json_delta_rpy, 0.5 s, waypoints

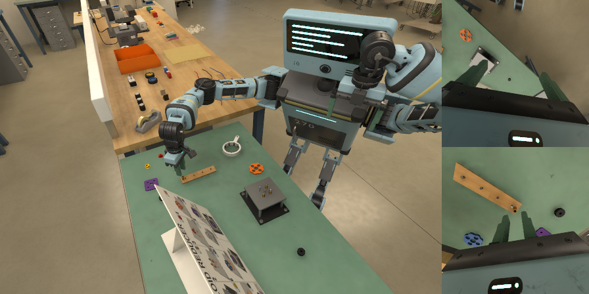R 631 -382 70, 0 1 -100, 97 26 1, 26. L 378 137 363, 0 1 -100, 0 100 1, 110. Base. Camera 1067 167 809, -59 -45 -68, -57 82 -5

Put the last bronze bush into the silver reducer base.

{"right": {"position": {"x": -0.2, "y": 0.7, "z": -38.7}, "rotation": {"roll": 0.0, "pitch": 0.0, "yaw": -0.5}}, "left": {"position": {"x": 0.2, "y": -0.4, "z": 0.1}}}
